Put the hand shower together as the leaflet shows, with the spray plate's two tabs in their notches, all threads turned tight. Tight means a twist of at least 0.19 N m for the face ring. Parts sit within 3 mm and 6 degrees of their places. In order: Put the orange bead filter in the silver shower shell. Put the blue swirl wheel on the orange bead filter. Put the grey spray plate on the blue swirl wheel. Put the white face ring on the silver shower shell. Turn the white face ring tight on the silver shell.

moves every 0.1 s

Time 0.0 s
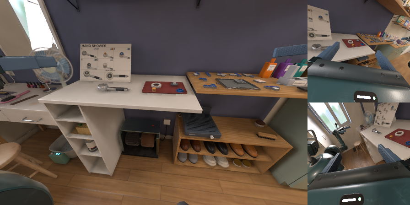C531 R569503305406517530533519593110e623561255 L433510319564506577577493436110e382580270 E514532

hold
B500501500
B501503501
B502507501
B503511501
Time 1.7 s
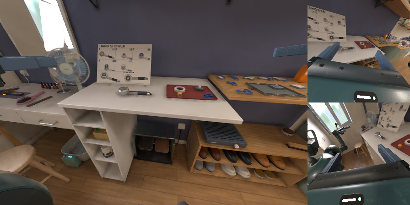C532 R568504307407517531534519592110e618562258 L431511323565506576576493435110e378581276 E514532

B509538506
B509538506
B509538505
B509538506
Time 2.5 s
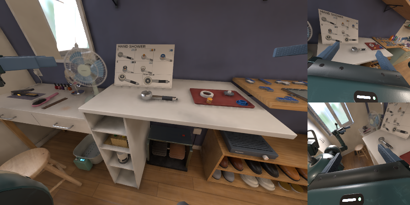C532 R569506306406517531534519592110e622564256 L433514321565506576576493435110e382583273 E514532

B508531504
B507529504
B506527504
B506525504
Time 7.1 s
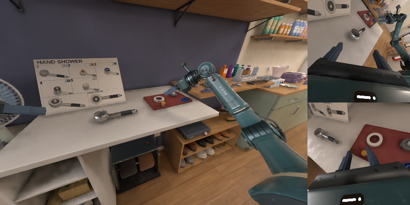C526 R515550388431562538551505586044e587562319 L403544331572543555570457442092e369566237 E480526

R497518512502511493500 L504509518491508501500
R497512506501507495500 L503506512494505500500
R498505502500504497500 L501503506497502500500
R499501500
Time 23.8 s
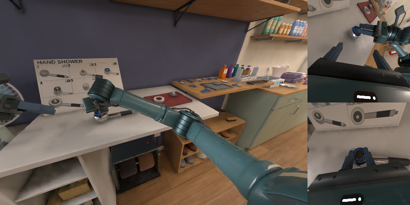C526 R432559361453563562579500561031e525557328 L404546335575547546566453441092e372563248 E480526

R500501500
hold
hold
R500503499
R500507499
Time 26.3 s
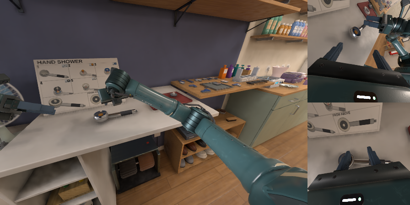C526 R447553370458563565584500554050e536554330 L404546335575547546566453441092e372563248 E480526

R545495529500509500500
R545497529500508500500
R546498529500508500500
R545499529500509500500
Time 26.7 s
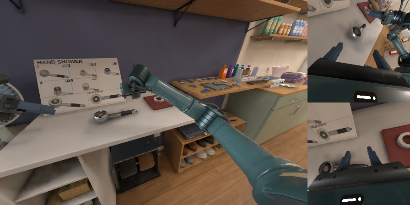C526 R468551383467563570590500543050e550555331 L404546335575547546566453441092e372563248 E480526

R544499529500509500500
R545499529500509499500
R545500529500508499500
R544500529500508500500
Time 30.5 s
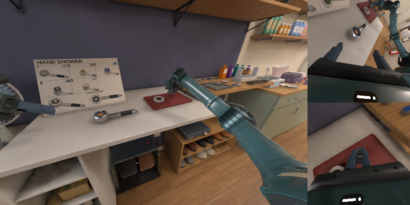C526 R527559427496563578600500505015e569554328 L404546335575547546566453441092e372563248 E480526

R459489471500489500500
R457493470500489500500
R456494469500489500500
R456495469499489500500
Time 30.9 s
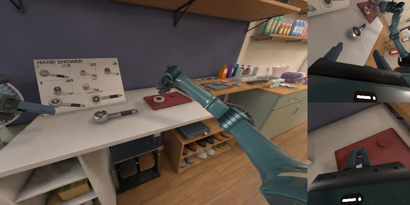C526 R508555414483562576598499522015e568555329 L404546335575547546566453441092e372563248 E480526

R456496469499488500500
R456496469500488501500
R456498469500489501500
R457499470500489500500
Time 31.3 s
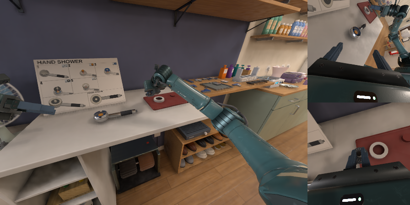C526 R488553400470563572592500539015e562556330 L404546335575547546566453441092e372563248 E480526

R456498470500489500500
R456499469500489500500
R456500469500489500500
R456501469500489500500
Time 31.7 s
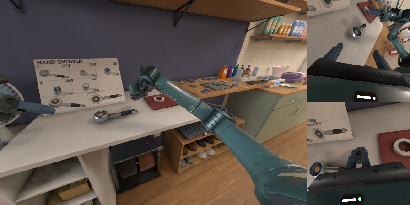C526 R471553388460563567586500552015e553556331 L404546335575547546566453441092e372563248 E480526

R456501469500489500500
R456502469499488500500
R457502470499488500500e473504498
R457504470500489501500
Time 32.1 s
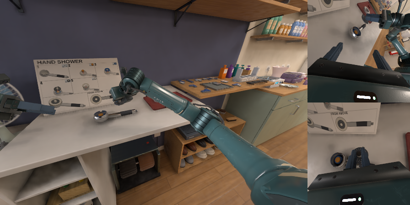C526 R449554373448563557574500568015e542556331 L404546335575547546566453441092e372563248 E480526

R459506471500489501500
R466507475500489500500
R473508480500489500500
R483508488500492500500
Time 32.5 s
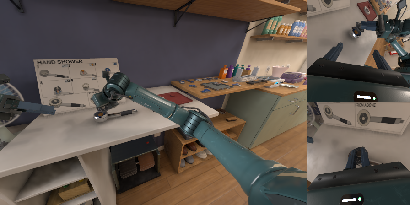C526 R433557362439563548561500579015e533558329 L404546335575547546566453441092e372563248 E480526

R491507494500494500500
R497504497
hold
hold
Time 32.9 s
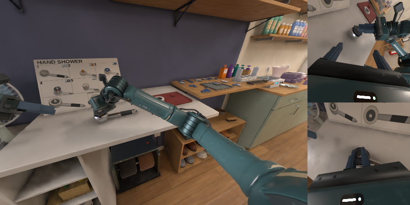C526 R431559360436563544557500582015e532559329 L404546335575547546566453441092e372563248 E480526

hold
R500503500
R500505500
R500505500
R500505500
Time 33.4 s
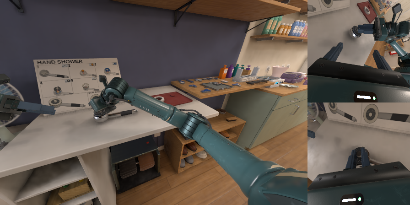C526 R431560360436563545557500582015e532560329 L404546335575547546566453441092e372563248 E480526

R500505500
R500505500
hold
hold
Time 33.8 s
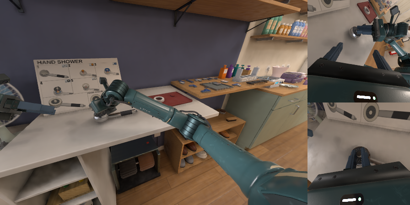C526 R431562360436563545557500582015e533561329 L404546335575547546566453441092e372563248 E480526

R500501500500500500507
hold
hold
hold
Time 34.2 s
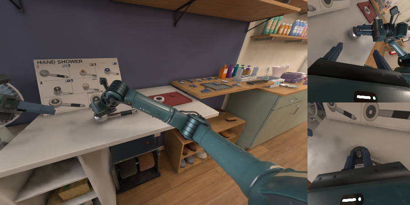C526 R431562360436563545557500582022e533561329 L404546335575547546566453441092e372563248 E480526

hold
hold
R500494500
R503487502
R513482508500502500500
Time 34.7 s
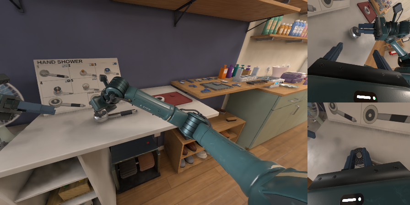C526 R431559361436563545557500582022e533560329 L404546335575547546566453441092e372563248 E480526

R525482515500504500540
R535485521500506500540
R540490524500507500540
R542494526500507500540
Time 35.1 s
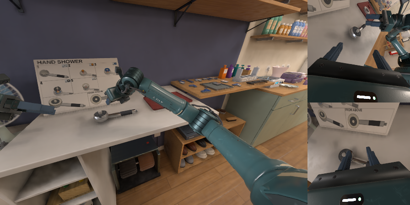C526 R448552370441562551565500576049e542557331 L404546335575547546566453441092e372563248 E480526

R543498527500507499540
R543499526500508500538
R543500527500508500500
R543501527500508500500
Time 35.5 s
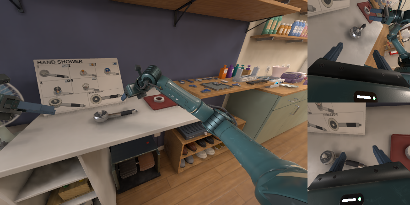C526 R468552382447563557573500568085e555557330 L404546335575547546566453441092e372563248 E480526

R543502527500508500500
R542504527499507500500
R542504527499507500500
R542505528500508499500
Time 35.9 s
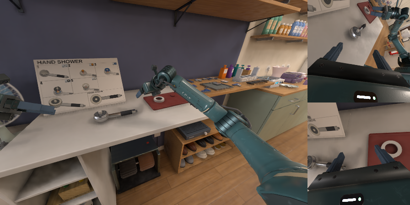C526 R484553392453563562580501560092e566558328 L404546335575547546566453441092e372563248 E480526

R542507528501508499500
R539510528500508500500
R535511527500508500500
R528513523500508500500
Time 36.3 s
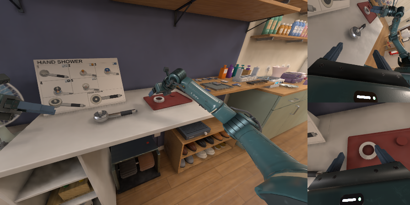C526 R503558406462563568587500549092e574559326 L404546335575547546566453441092e372563248 E480526

R519514518500507500500
R510512513500505500500
R503508507500504500500
R500504502
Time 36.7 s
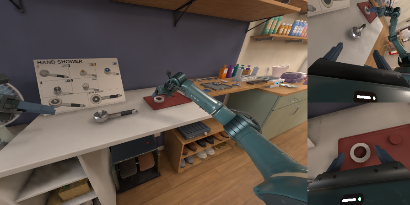C526 R507562410467563570591500542092e574560325 L404546335575547546566453441092e372563248 E480526

R500502501
hold
hold
R499503501500500500491
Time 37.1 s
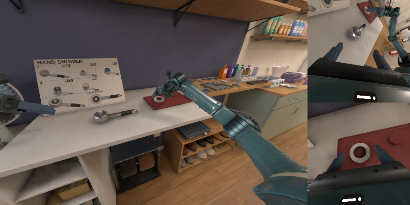C526 R507563411467563570591500542092e574560325 L404546335575547546566453441092e372563248 E480526

R498507504
R497512506
R496514507
R497512506
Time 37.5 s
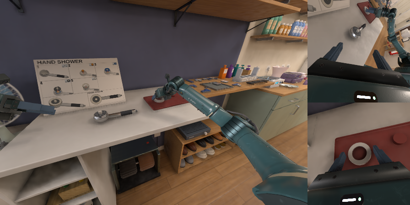C526 R506568413467563570591500542083e573562326 L404546335575547546566453441092e372563248 E480526

R498507504
hold
hold
R500500500500500500483
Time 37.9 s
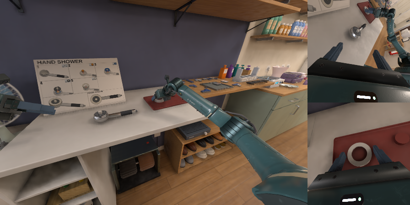C526 R506569414467563570591500542083e572563326 L404546335575547546566453441092e372563248 E480526

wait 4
R500500500500500500494
hold
hold
R499494499500499500500
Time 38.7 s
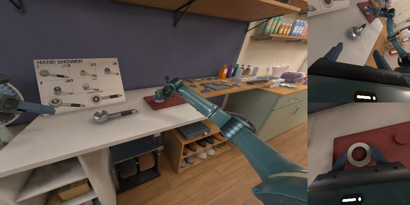C526 R506569414467563570591500542072e572563326 L404546335575547546566453441092e372563248 E480526

R496488496500498500500
R486481490500496500500
R476478483500495500500
R468480477500495500500
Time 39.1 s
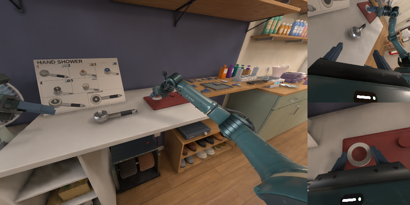C526 R500562410463563568588500547072e570560327 L404546335575547546566453441092e372563248 E480526

R463484473500494500500
R461488471500494500500
R460489470500494500500
R460492471500494500500
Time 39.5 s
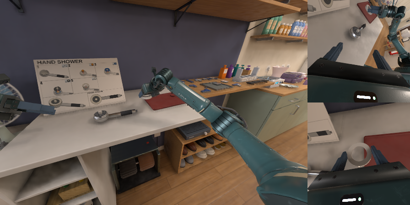C526 R483556397458563565584500555072e562558329 L404546335575547546566453441092e372563248 E480526

R460494471500494500500
R459495470500494500500
R460496470500494500500
R459497470500494500500
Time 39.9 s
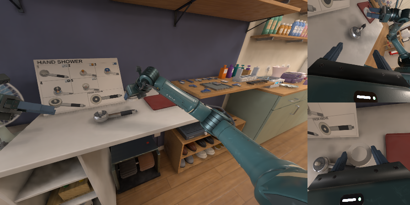C526 R464554384452563561578500562072e552557331 L404546335575547546566453441092e372563248 E480526

R460498470500494500500
R460500470500494501500
R460501470500494501500
R461503471500495500500
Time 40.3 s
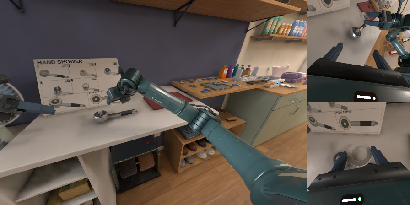C526 R446554371446563556573500569072e540556331 L404546335575547546566453441092e372563248 E480526

R463506473500495500500
R470509477500494500500
R478512483500494500500
R487512491500496500500
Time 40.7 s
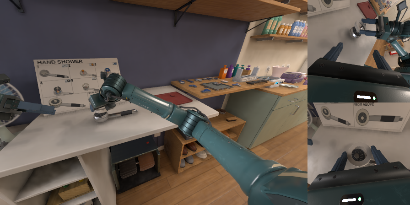C526 R433558361442563552567500575072e531557329 L404546335575547546566453441092e372563248 E480526

R495509496500497500500
R499505499
hold
R500500500
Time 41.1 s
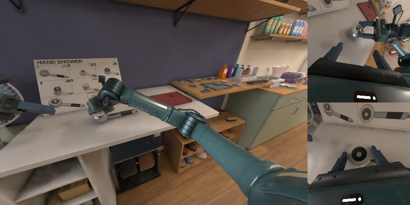C526 R431560360441563550565500576072e531559329 L404546335575547546566453441092e372563248 E480526

hold
hold
R500502500
R499505500
R499506500
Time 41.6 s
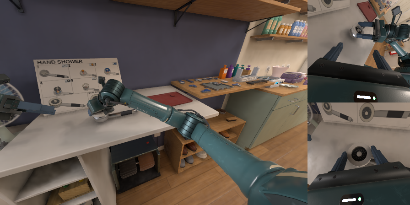C526 R431561360441563550565500576072e531559329 L404546335575547546566453441092e372563248 E480526

R500505500
R500504500
R500504500
R500503500
